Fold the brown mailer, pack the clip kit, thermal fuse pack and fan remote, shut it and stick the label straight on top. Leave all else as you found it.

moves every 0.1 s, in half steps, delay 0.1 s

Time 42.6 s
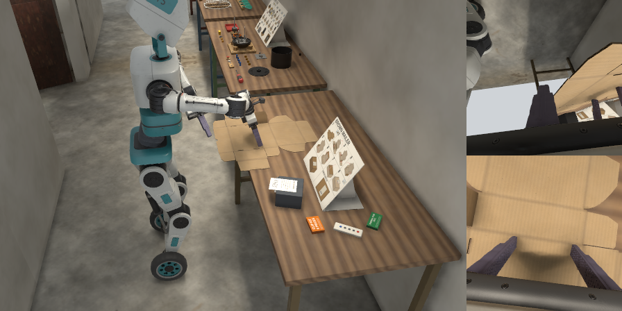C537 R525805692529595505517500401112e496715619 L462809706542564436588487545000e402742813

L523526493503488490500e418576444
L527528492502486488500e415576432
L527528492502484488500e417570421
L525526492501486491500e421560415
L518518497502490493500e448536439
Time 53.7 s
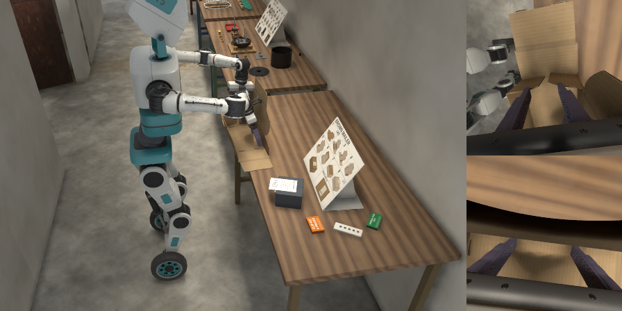C537 R525805692530595506521500402113e496715619 L500787727492598485597511523055e454734790

L505538491501500504500
L506538487
L505538485
L505538490
hold
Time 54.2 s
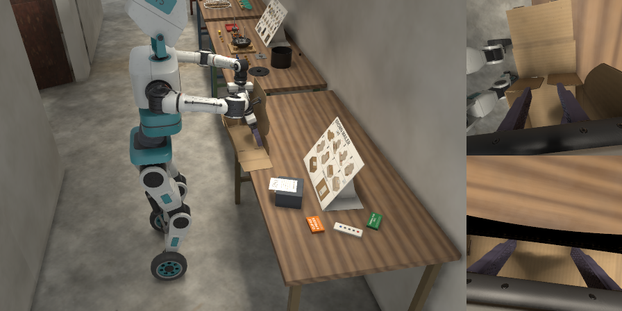C537 R525805692530595506521500402113e496715619 L501787724494599486597509523053e455734788

hold
hold
hold
L506540504503500492495
L509544505504500483500
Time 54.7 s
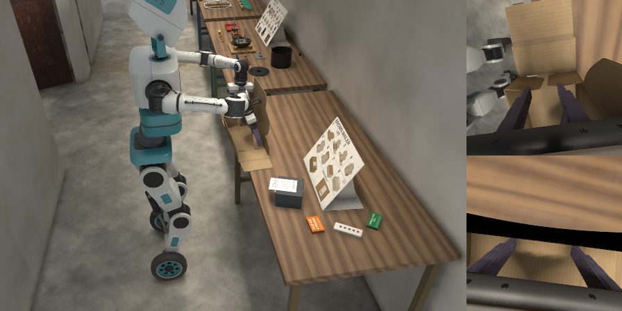C537 R525805692530595506521500402112e496715619 L501787723495599486597509523054e456734788

L504544505502500488500
L500544506502500499500
L498542505
hold
hold
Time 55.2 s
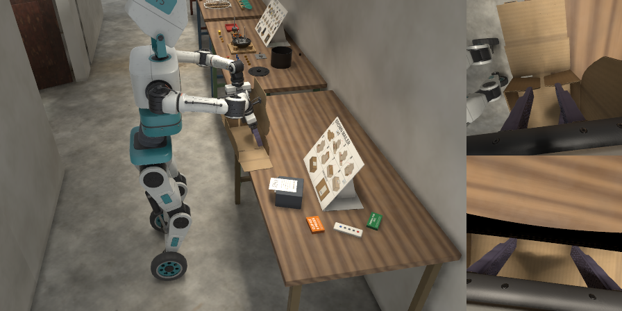C537 R525805692530595506521500402112e496715619 L502788723506599488597497523046e453735790

hold
R473506470502510516500
R444488445505514528476
R446478440512520525500
R468480446522528517460
R484490448527532515460
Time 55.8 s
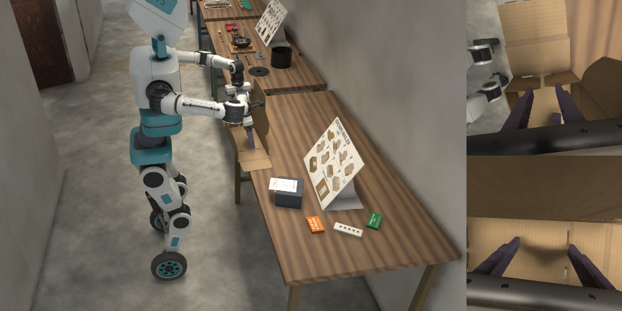C537 R515801680515598513506512401079e493713601 L502788723505599487597498523045e454735790

R491498450530534512460e458502398
R498500451530536510467e452504405
R502498452529536512477
R509500451528538521500
R517502450525540531495
